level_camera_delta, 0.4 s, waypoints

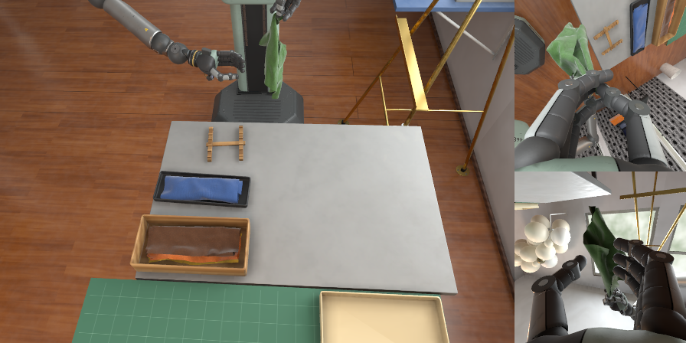R -104 940 1035, 94 7 -35, 35 0 94, 37, tips 0 -29 145, 23 27 146, 0 27 147, -23 26 147. L 44 689 1000, -42 87 -26, -43 -44 -79, 0, tips 0 3 143, 23 8 143, 0 -9 150, -23 7 143. Base. Camera 1870, -3 84 54, 100 4 0

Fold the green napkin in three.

R525481516498521497495t500502500i500497500m500499501r500499501 L500500500t500488494i500500500m500517493r500500500 B500500500
